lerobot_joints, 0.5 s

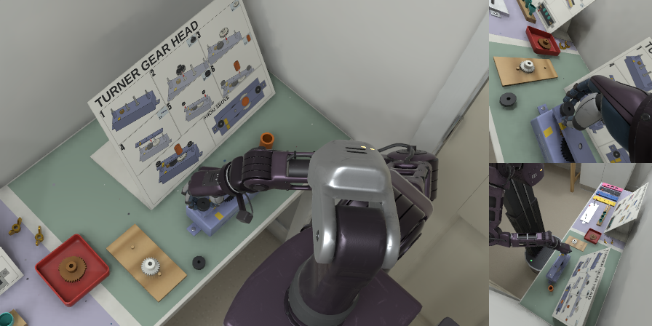R joints 2 49 -37 108 32 -42 11, 386 -179 96, 1 0 -100, 85 52 1, 22, tips 7 21 104, 21 54 105, 5 58 105, -9 35 47, -18 35 43. Torso joints 851. Base. Camera 2 235 1323, 28 -39 -88, -72 -69 8
{"j1.pos": 2.1, "j2.pos": 48.7, "j3.pos": -37.2, "j4.pos": 108.2, "j5.pos": 32.3, "j6.pos": -41.8, "j7.pos": 11.1, "grip.pos": 27, "thumb_x.pos": 6.6, "thumb_y.pos": 21.3, "thumb_z.pos": 104.2, "index_x.pos": 21.5, "index_y.pos": 54.3, "index_z.pos": 105.2, "middle_x.pos": 5.0, "middle_y.pos": 57.6, "middle_z.pos": 105.2, "ring_x.pos": -8.7, "ring_y.pos": 35.2, "ring_z.pos": 47.2, "little_x.pos": -18.5, "little_y.pos": 35.2, "little_z.pos": 42.5, "t1.pos": 851.0, "forward.pos": 0.0, "left.pos": 0.0, "turn_left.pos": 0.0}

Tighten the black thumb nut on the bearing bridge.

{"j1.pos": -4.5, "j2.pos": 44.7, "j3.pos": -34.5, "j4.pos": 120.8, "j5.pos": 19.5, "j6.pos": -52.9, "j7.pos": 21.1, "grip.pos": 49, "thumb_x.pos": 10.5, "thumb_y.pos": 13.3, "thumb_z.pos": 103.9, "index_x.pos": 20.6, "index_y.pos": 64.1, "index_z.pos": 105.1, "middle_x.pos": 5.1, "middle_y.pos": 65.8, "middle_z.pos": 105.2, "ring_x.pos": -8.7, "ring_y.pos": 34.2, "ring_z.pos": 50.2, "little_x.pos": -17.4, "little_y.pos": 33.2, "little_z.pos": 46.5, "t1.pos": 850.9, "forward.pos": 0.0, "left.pos": 0.0, "turn_left.pos": 0.0}
